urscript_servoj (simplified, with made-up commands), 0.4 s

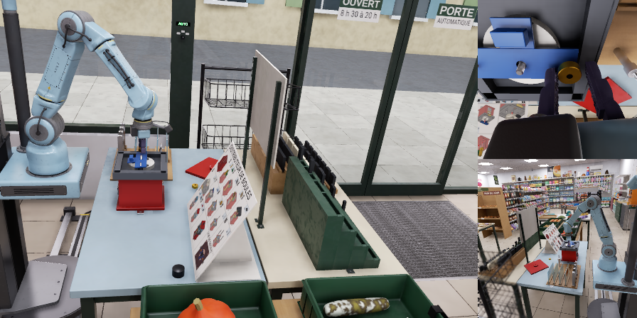R joints 9 16 -15 123 -7 49 128, 420 -143 986, -1 0 -100, -19 98 0, 31. Torso joints 502. Base. Camera 433 -1578 1625, 22 88 -42, 98 -20 9
servoj([0.1520, 0.2754, -0.2631, 2.1465, -0.1241, 0.8562, 2.2411])
rq_move(147)
set_torso([0.502])
set_base([0.000, 0.000, 0.0000])

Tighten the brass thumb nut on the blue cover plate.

servoj([0.2288, 0.2803, -0.1574, 2.1305, -0.1677, 0.8542, 1.7778])
